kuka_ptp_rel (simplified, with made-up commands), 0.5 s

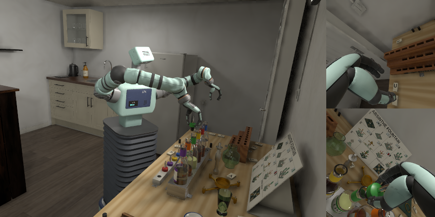R joints 119 34 -99 76 -97 56 -155, 581 47 1115, -1 0 -100, 86 50 -1, 25, tips 13 19 104, 18 57 105, 3 56 105. L joints -31 100 61 124 132 -143 149, 328 479 1161, 0 0 -100, -37 -93 0, 44, tips 13 -11 105, 18 -68 105, 3 -68 106. Torso joints 267. Base. Camera 1315 -672 1448, -79 57 -25, 57 82 6

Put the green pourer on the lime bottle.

R: PTP_REL {A1 -0.53, A2 -1.78, A3 0.19, A4 -2.57, A5 0.35, A6 0.12, A7 -1.01}
R: GRIP(10.0)
R: SET_thumb({thumb_x -0.8, thumb_y -3.9, thumb_z 2.1})
R: SET_index({index_x -0.1, index_y 2.8, index_z 1.0})
R: SET_middle({middle_x -0.6, middle_y 1.9, middle_z 0.9})
L: PTP_REL {A1 0.03, A2 -0.12, A3 -0.05, A4 -0.02, A5 -0.11, A6 0.04, A7 -0.14}
L: GRIP(44.8)
